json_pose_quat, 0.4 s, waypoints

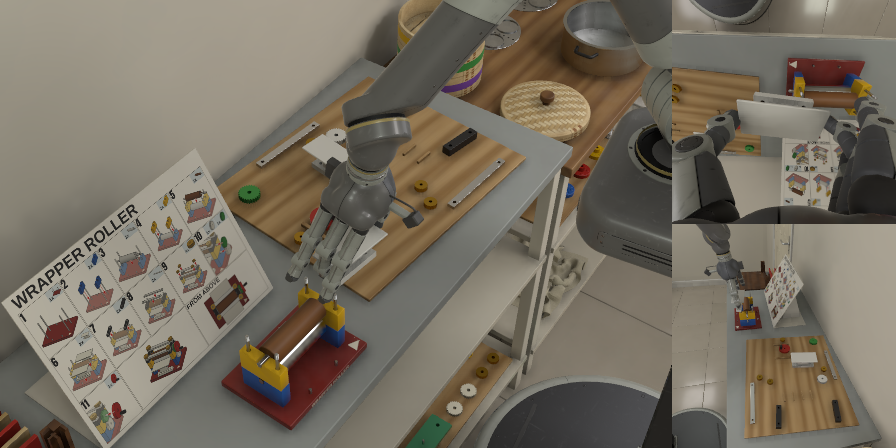R 469 298 232, 17 -3 -99, 17 99 0, 110, tips 0 -70 176, 30 100 175, 0 63 178, -30 105 172. Base. Camera -48 1265 1397, 34 -61 -71, -88 -47 -2
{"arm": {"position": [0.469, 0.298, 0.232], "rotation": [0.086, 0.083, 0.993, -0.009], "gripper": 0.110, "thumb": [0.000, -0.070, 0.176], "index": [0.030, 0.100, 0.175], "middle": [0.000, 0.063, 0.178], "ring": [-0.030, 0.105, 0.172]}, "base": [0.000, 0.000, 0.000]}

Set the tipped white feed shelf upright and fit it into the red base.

{"arm": {"position": [0.459, 0.393, 0.209], "rotation": [0.088, 0.038, 0.995, -0.003], "gripper": 0.095, "thumb": [0.000, -0.058, 0.177], "index": [0.030, 0.099, 0.175], "middle": [0.000, 0.047, 0.178], "ring": [-0.030, 0.108, 0.170]}}
